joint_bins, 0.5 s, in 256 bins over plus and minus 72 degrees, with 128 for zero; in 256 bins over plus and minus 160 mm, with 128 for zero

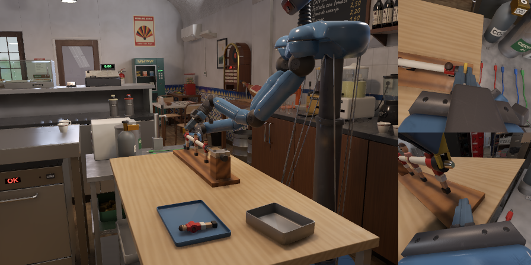R joints 10 29 51 73 -77 83, 661 -112 37, 35 88 -32, 93 -36 1, 0. L joints -41 36 74 -42 -88 59, 644 -76 152, 65 32 -69, 43 -90 0, 7. Torso joints 695. Base. Camera 389 1727 483, 10 -98 -19, -99 -10 -2

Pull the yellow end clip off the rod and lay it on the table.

128 128 128 128 128 128 0 128 130 132 128 123 124 0 128 128 128 128
